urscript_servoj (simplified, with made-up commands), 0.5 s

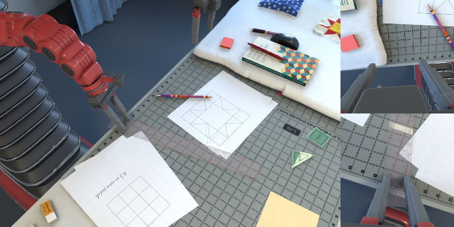R joints -19 3 -30 27 -59 -26 170, 526 79 18, 45 11 -89, 23 -97 0, 25. L joints -20 20 36 11 33 -39 -34, 572 427 149, 0 0 -100, 0 -100 0, 80. Torso joints 819. Camera 953 -298 763, -35 51 -78, 81 58 1
right: servoj([-0.3334, 0.0459, -0.5258, 0.4697, -1.0261, -0.4604, 2.9738])
right: rq_move(177)
left: servoj([-0.3416, 0.3482, 0.6361, 0.1839, 0.5754, -0.6872, -0.5915])
left: rq_move(0)
set_torso([0.819])

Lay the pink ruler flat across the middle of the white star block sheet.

right: servoj([-0.5065, 0.0253, -0.5341, 0.5259, -1.0709, -0.4739, 2.9415])
right: rq_move(56)
left: servoj([-0.3425, 0.3482, 0.6370, 0.1840, 0.5764, -0.6874, -0.5914])
